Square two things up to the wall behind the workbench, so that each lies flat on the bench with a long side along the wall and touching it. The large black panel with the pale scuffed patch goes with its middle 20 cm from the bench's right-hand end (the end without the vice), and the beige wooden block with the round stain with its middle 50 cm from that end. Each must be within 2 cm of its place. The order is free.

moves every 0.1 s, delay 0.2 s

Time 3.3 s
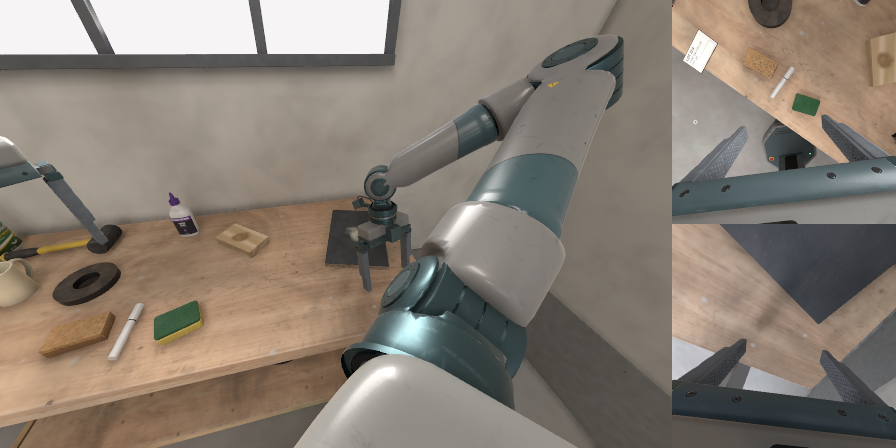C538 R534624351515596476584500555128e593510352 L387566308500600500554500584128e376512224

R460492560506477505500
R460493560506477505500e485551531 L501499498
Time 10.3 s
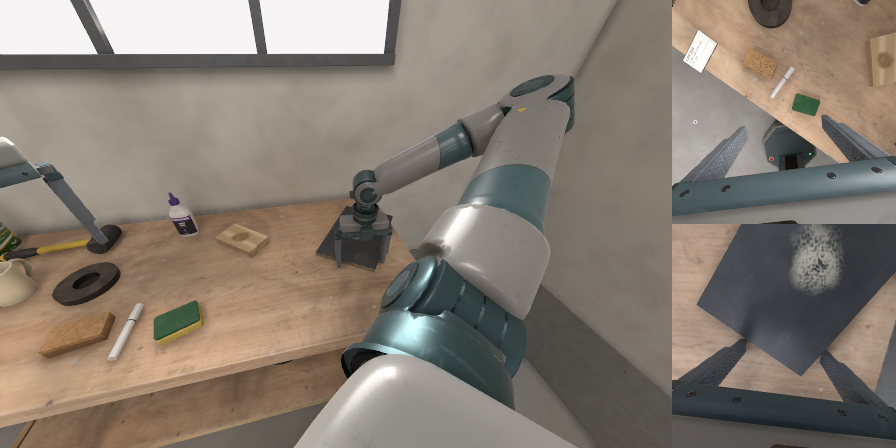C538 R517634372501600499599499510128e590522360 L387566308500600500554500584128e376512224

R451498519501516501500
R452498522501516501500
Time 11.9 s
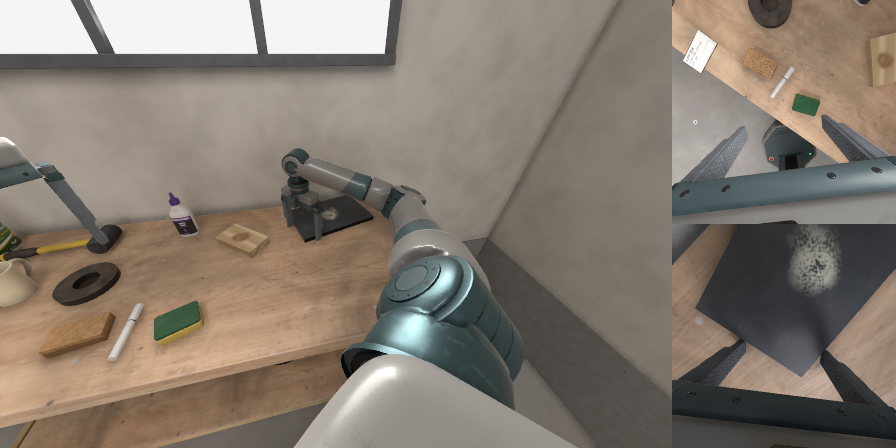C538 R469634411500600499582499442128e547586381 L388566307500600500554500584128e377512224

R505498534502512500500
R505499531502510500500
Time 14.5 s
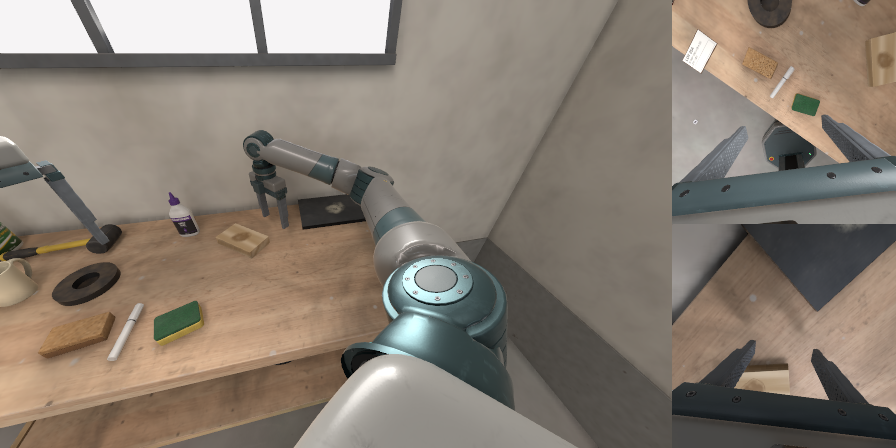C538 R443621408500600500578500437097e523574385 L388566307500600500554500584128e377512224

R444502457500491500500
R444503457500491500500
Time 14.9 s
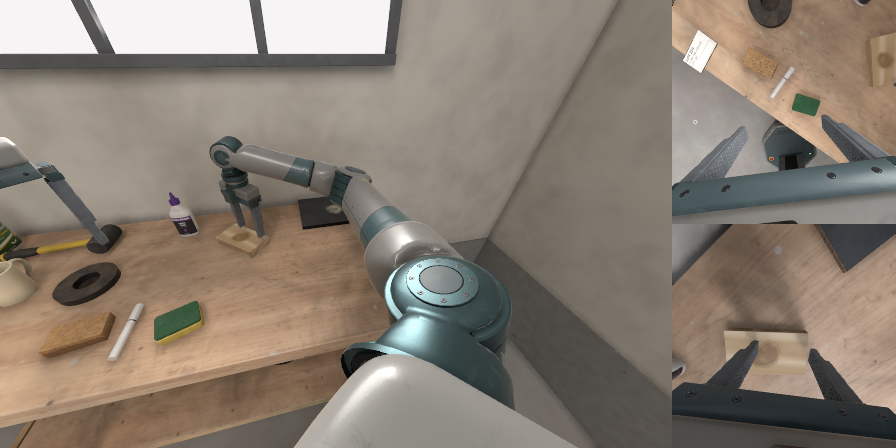C538 R425621395500600500584500445087e507573383 L388566307500600500554500584128e377512224

R464503471500494501497
R477501481500496501497
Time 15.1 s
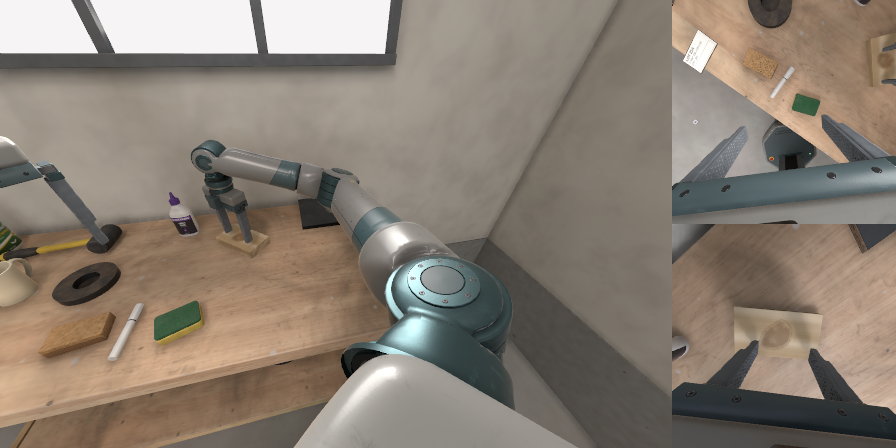C538 R417622389501600500586500450087e499574381 L388566307500600500554500584128e377512224

R488500490500498500497
hold
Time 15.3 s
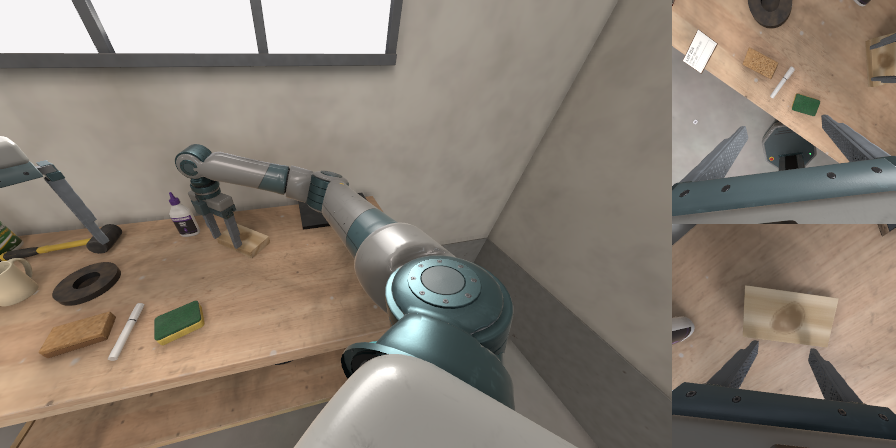C538 R410623384500600500588500453087e493574379 L388566307500600500554500584128e377512224

hold
R500499498
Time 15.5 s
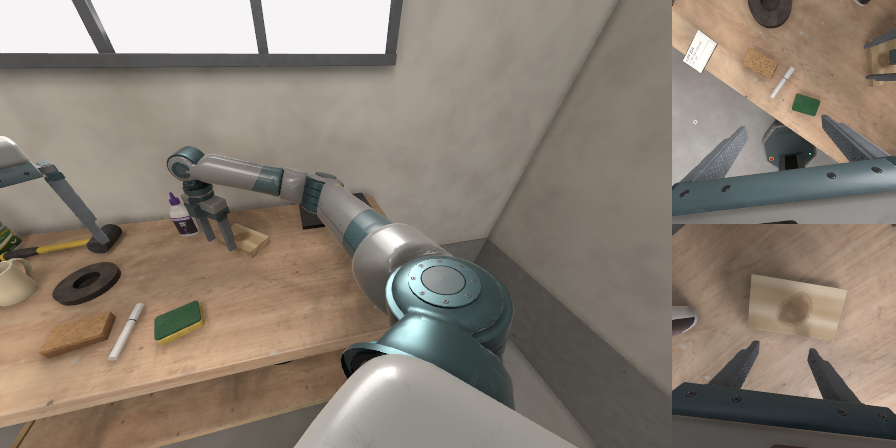C538 R408623382500600500589500454084e491575378 L388566308500600500554500584128e377512224

hold
hold
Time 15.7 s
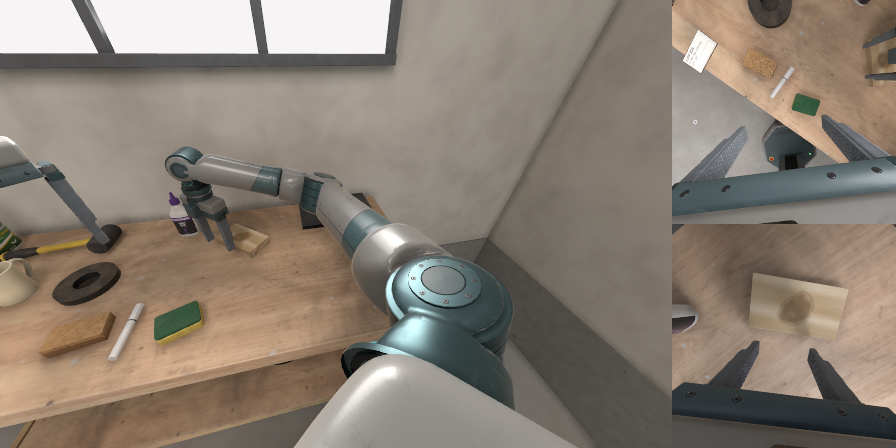C538 R407623381500600500589500455084e490574378 L388566308500600500554500584128e377512224

hold
R501507499
R501515500
R501523501
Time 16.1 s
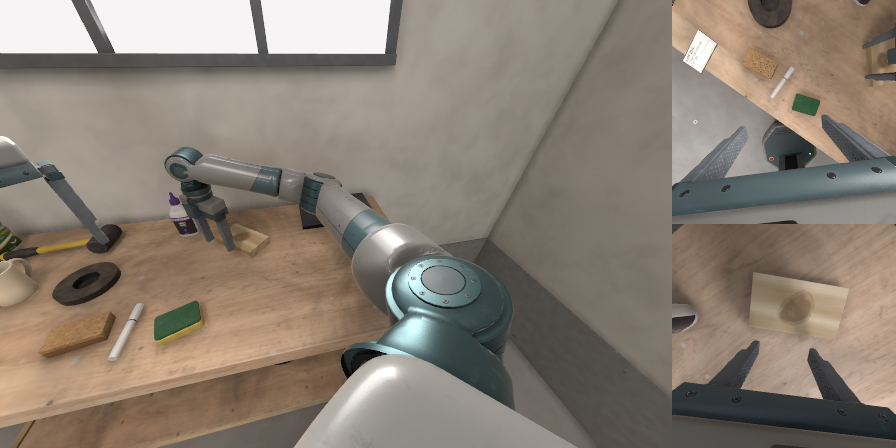C538 R407623381500600500589500455084e490575378 L388566307500600500554500584128e377512224

R502526502
R505521507
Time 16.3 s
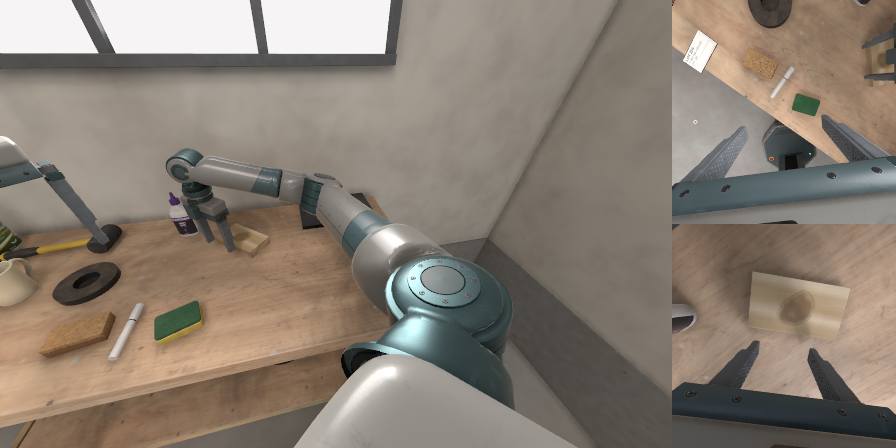C538 R407625382500600500589500455084e490576378 L388566308500600500554500584128e377512224

R509514514500498501500
R514507520500493501500
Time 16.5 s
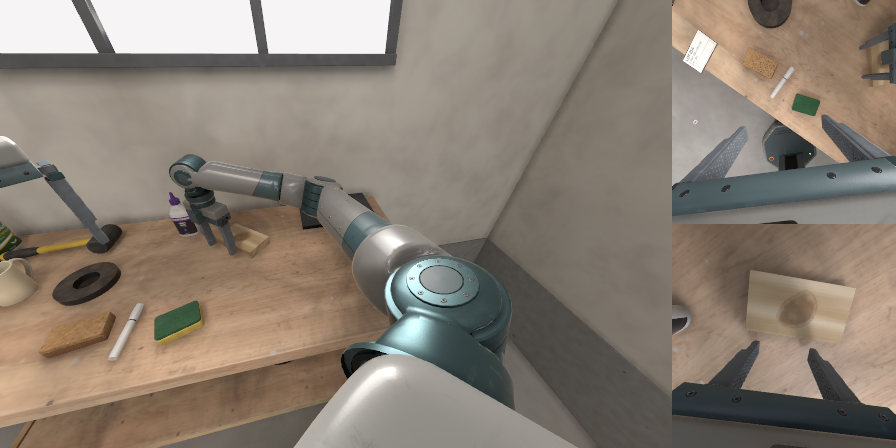C538 R407629382500600500589500455084e491578378 L388566308500600500554500584128e377512224

R518502524500488500500e515495506
R521500530501483500500
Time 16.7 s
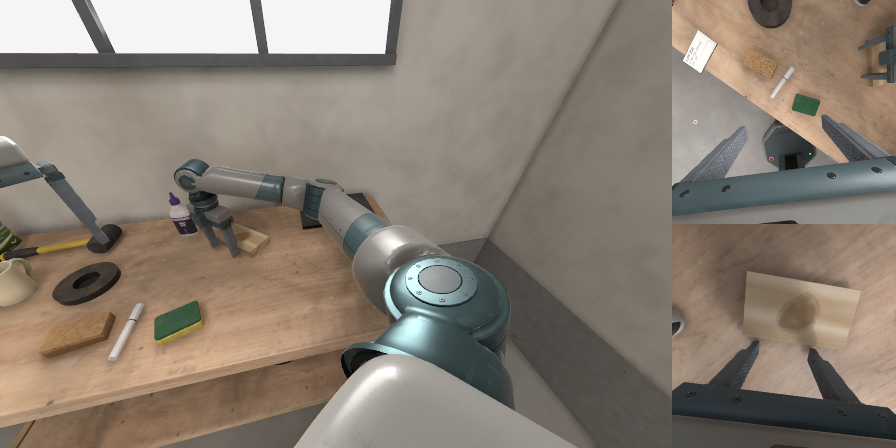C538 R408632384500600500589500455084e492579378 L388566308500600500554500584128e377512224

R522499535501480500500
R522499541500479500500
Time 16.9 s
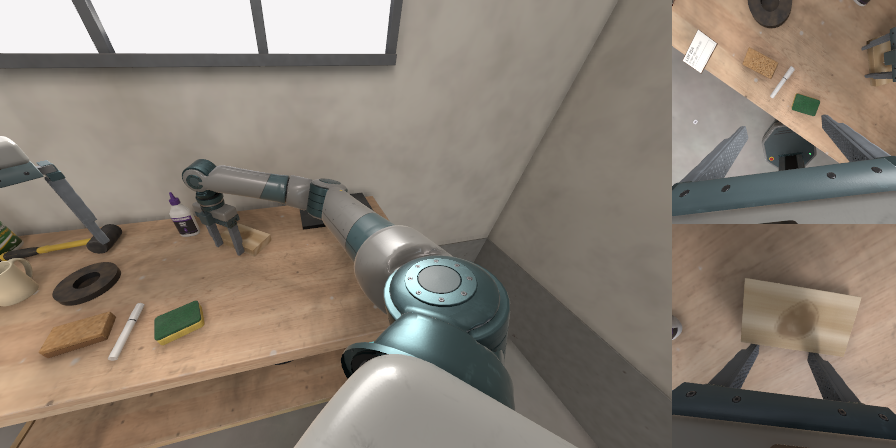C538 R411633388500600500592500460084e495579379 L388566308500600500554500584128e377512224

R520499544500479500500
R518498547500479500500
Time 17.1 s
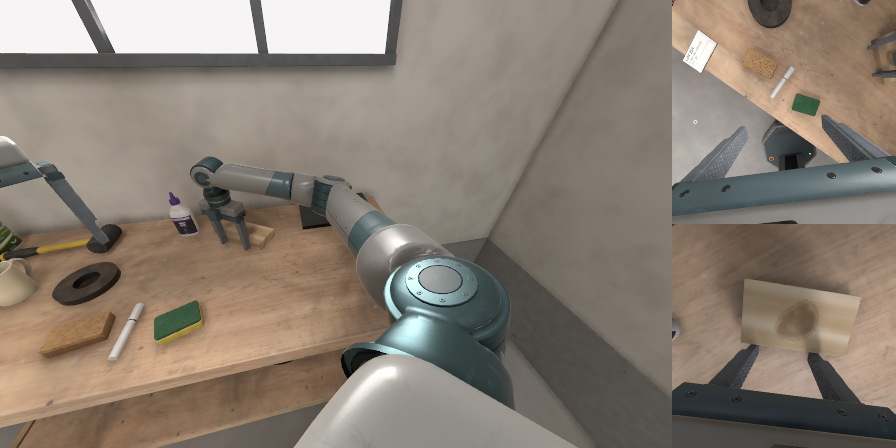C538 R414633393500600500595500469084e498577380 L388566308500600500554500584128e377512224

R515498548501479500500
R512498549501480500500
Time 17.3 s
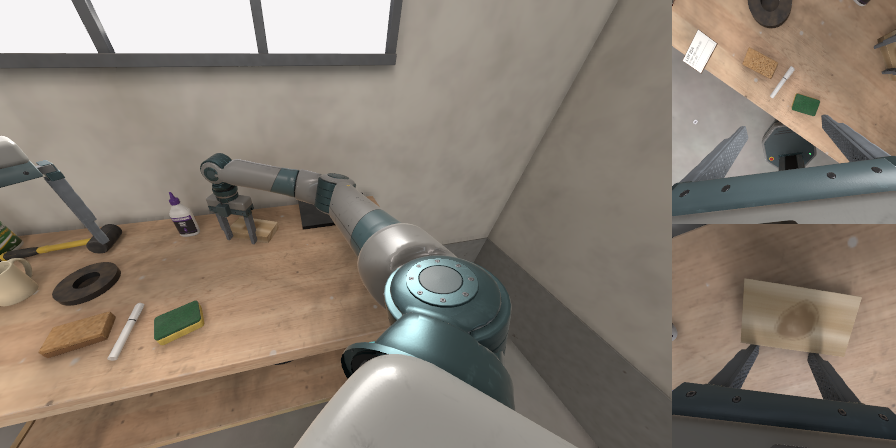C538 R417633400500600500598500481084e500576381 L388566308500600500554500584128e377512224

R509498548501481500500
R507499543501483500500
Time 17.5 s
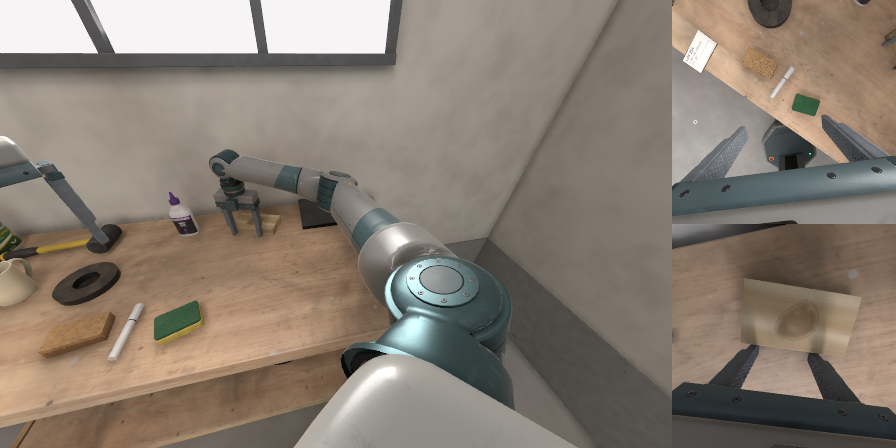C538 R419633407500600499600500492084e500575381 L388566307500600500554500584128e377512224

R504499537501485500500
R503498530501487500500
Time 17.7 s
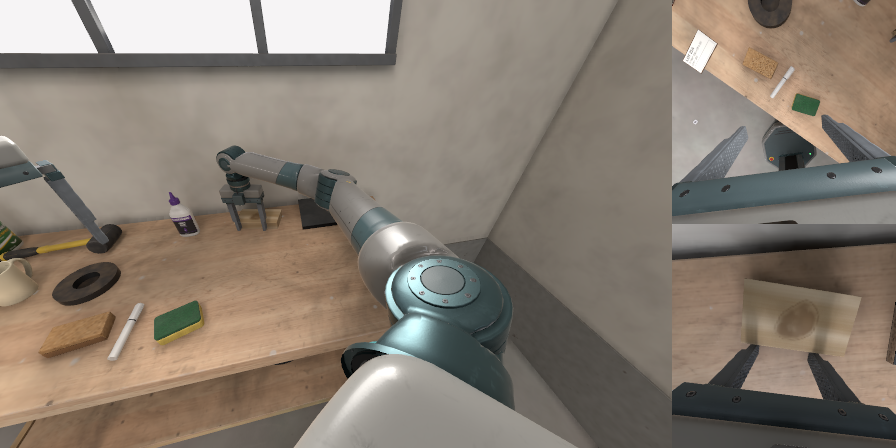C538 R421633415500600499600500503084e499573381 L388566307500600500554500584128e377512224

R501498525501490500500
R500498520501493500500
